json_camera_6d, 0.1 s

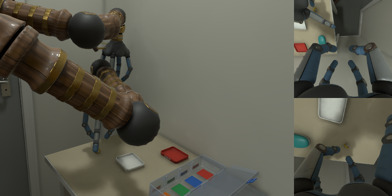R -198 157 1027, -7 95 32, -100 -5 -8, 33, tips 0 -26 178, 146 0 157, 0 26 179, -146 0 157. L -158 -102 1195, -8 94 32, -99 -11 9, 60, tips 0 40 179, 40 0 178, 0 -40 179, -39 0 179. Camera 1366, 7 -95 -31
{"right": {"position": [-0.198, 0.157, 1.027], "rotation": [0.062, 0.322, -0.945, -0.995, -0.049, -0.082], "gripper": 0.033, "thumb": [0.000, -0.026, 0.178], "index": [0.146, 0.000, 0.157], "middle": [0.000, 0.026, 0.179], "ring": [-0.146, 0.000, 0.157]}, "left": {"position": [-0.158, -0.102, 1.195], "rotation": [-0.123, 0.311, -0.942, -0.989, -0.113, 0.092], "gripper": 0.060, "thumb": [0.000, 0.040, 0.179], "index": [0.040, 0.000, 0.178], "middle": [0.000, -0.040, 0.179], "ring": [-0.039, 0.000, 0.179]}}

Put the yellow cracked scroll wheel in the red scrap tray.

{"right": {"position": [-0.203, 0.175, 1.027], "rotation": [0.062, 0.322, -0.945, -0.995, -0.049, -0.082], "gripper": 0.033, "thumb": [0.000, -0.026, 0.178], "index": [0.146, 0.000, 0.158], "middle": [0.000, 0.027, 0.179], "ring": [-0.146, 0.000, 0.157]}, "left": {"position": [-0.158, -0.102, 1.195], "rotation": [-0.123, 0.312, -0.942, -0.989, -0.114, 0.092], "gripper": 0.060, "thumb": [0.000, 0.039, 0.179], "index": [0.039, 0.000, 0.179], "middle": [0.000, -0.040, 0.179], "ring": [-0.039, 0.000, 0.179]}}
